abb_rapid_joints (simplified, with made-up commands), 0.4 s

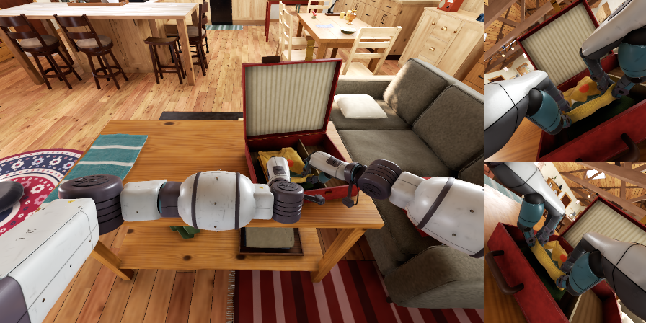R joints 56 64 -55 111 47 -20 12, 707 -244 869, 39 18 -90, 69 59 42, 1, tips 26 40 153, 30 63 155, 6 59 154. L joints 82 19 -92 108 -4 -91 97, 689 -124 868, 44 -2 -90, -90 -9 -43, 2, tips 19 -40 153, 31 -62 155, 4 -63 155. Torso joints 483. Base. Head 0 45. Camera 195 0 1449, 71 0 -71, 0 -100 0
T_ROB_R: MoveAbsJ [56.3,64.4,-55.1,110.6,47.1,-20.1,11.6], v10, fine, tool0;
T_ROB_R: g_MoveTo 0.7;
T_ROB_R: Set_thumb [25.9,40.1,153.4];
T_ROB_R: Set_index [30.1,63.1,155.1];
T_ROB_R: Set_middle [6.5,59.1,153.7];
T_ROB_L: MoveAbsJ [82.1,18.8,-92.1,107.9,-3.8,-91.2,96.7], v10, fine, tool0;
T_ROB_L: g_MoveTo 1.9;
T_ROB_L: Set_thumb [19.3,-40.4,153.2];
T_ROB_L: Set_index [30.8,-62.1,154.8];
T_ROB_L: Set_middle [3.9,-63.3,155.3];
Set_torso [483.1];
Set_base [0.0,0.0,0.0];
Set_head [-0.1,45.0];

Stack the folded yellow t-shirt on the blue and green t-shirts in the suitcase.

T_ROB_R: MoveAbsJ [58.4,64.4,-56.6,110.1,50.1,-21.6,10.3], v30, fine, tool0;
T_ROB_R: g_MoveTo 0.0;
T_ROB_R: Set_thumb [22.4,46.6,149.9];
T_ROB_R: Set_index [29.7,68.8,153.6];
T_ROB_R: Set_middle [5.8,72.7,153.7];
T_ROB_L: MoveAbsJ [82.2,19.1,-91.0,107.9,-1.7,-90.6,96.2], v20, fine, tool0;
T_ROB_L: g_MoveTo 0.2;
T_ROB_L: Set_thumb [22.3,-47.5,149.7];
T_ROB_L: Set_index [30.0,-68.9,153.4];
T_ROB_L: Set_middle [5.7,-71.0,152.9];
Set_base [-0.1,0.2,0.0];
